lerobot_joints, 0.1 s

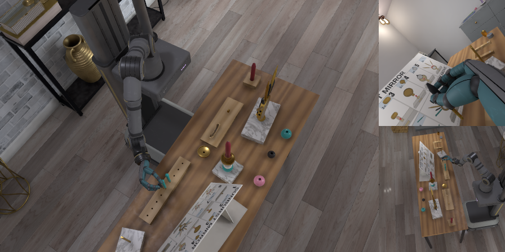R joints 53 52 -9 101 -26 -64 111, 447 -448 934, 100 3 -2, 3 -100 -9, 9, tips 12 29 105, 18 51 106, 3 51 105. Torso joints 538. Base. Camera 851 -629 2103, -33 34 -88, 83 55 -10
{"j1.pos": 52.6, "j2.pos": 52.1, "j3.pos": -9.0, "j4.pos": 101.2, "j5.pos": -25.7, "j6.pos": -64.2, "j7.pos": 111.2, "grip.pos": 11, "thumb_x.pos": 12.0, "thumb_y.pos": 29.3, "thumb_z.pos": 105.2, "index_x.pos": 18.4, "index_y.pos": 50.7, "index_z.pos": 105.6, "middle_x.pos": 3.2, "middle_y.pos": 50.5, "middle_z.pos": 105.0, "t1.pos": 537.8, "forward.pos": 0.0, "left.pos": 0.0, "turn_left.pos": 0.0}

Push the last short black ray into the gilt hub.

{"j1.pos": 48.5, "j2.pos": 44.1, "j3.pos": -6.2, "j4.pos": 107.3, "j5.pos": -25.3, "j6.pos": -56.6, "j7.pos": 114.0, "grip.pos": 0, "thumb_x.pos": 12.4, "thumb_y.pos": 33.8, "thumb_z.pos": 104.0, "index_x.pos": 17.7, "index_y.pos": 49.2, "index_z.pos": 105.2, "middle_x.pos": 3.3, "middle_y.pos": 48.2, "middle_z.pos": 104.2, "t1.pos": 537.7, "forward.pos": 0.2, "left.pos": 0.0, "turn_left.pos": 0.0}
